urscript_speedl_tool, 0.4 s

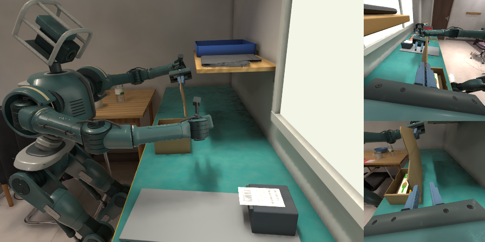R 36 366 926, -2 27 96, 98 -19 7, 27. L -13 274 1195, 4 24 -97, -98 17 0, 2. Base. Camera 539, -1 36 93, 100 4 0

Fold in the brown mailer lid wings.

speedl(in_tool([0.023, -0.094, 0.084, -0.09, 0.00, 0.03]), a=5) # right
rq_move(144) # right
speedl(in_tool([0.000, 0.001, 0.000, 0.00, 0.00, 0.00]), a=5) # left
rq_move(254) # left
set_base([0.000, 0.000, 0.000])
